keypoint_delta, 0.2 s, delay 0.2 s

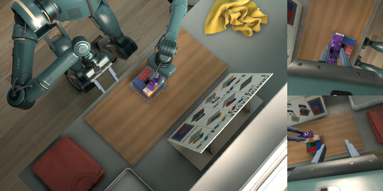R -163 1515 548, 44 78 -44, -71 0 -70, 60. L 27 1587 596, -20 95 -25, -79 0 62, 30. Base. Camera 1711, -2 95 31, 100 2 0

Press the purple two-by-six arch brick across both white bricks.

R500500500 L494511490505500503482500508 B500500500
